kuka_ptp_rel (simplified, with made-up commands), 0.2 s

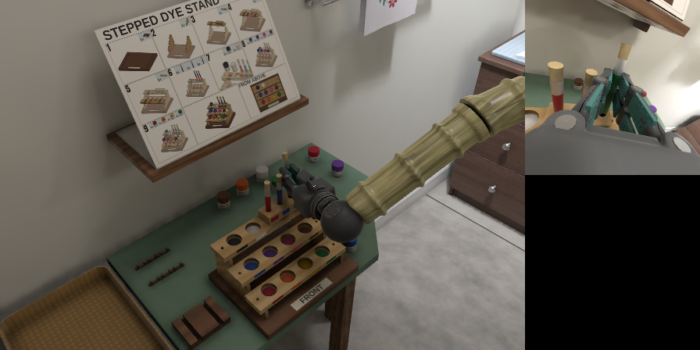R joints 158 30 31 125 -126 -80 -62, 746 -279 225, 81 -55 -20, -55 -83 5, 13. Torso joints 321. Base. Camera 315 522 976, 42 -65 -63, -86 -51 -4

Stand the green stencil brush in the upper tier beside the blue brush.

PTP_REL {A1 -0.38, A2 -0.16, A3 -0.17, A4 0.12, A5 -0.32, A6 -0.08, A7 0.53}
GRIP(0.0)
